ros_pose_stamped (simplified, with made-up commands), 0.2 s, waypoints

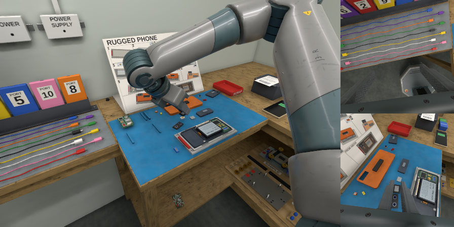R 551 -320 61, 21 -63 -74, -95 -31 -1, 19. L 554 249 226, 0 0 -100, 0 -100 0, 128. Base. Head -28 34. Camera 133 -41 384, 73 -39 -56, -47 -88 0
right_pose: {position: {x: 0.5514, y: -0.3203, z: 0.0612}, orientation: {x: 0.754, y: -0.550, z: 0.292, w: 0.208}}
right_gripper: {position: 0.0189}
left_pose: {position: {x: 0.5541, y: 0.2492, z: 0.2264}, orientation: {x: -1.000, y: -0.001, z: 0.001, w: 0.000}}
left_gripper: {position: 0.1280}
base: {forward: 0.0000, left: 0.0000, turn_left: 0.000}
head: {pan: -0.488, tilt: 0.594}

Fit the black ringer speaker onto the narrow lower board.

right_pose: {position: {x: 0.5004, y: -0.3947, z: 0.0594}, orientation: {x: 0.707, y: -0.609, z: 0.270, w: 0.236}}
right_gripper: {position: 0.0143}
left_pose: {position: {x: 0.5542, y: 0.2492, z: 0.2265}, orientation: {x: -1.000, y: -0.001, z: 0.001, w: 0.001}}
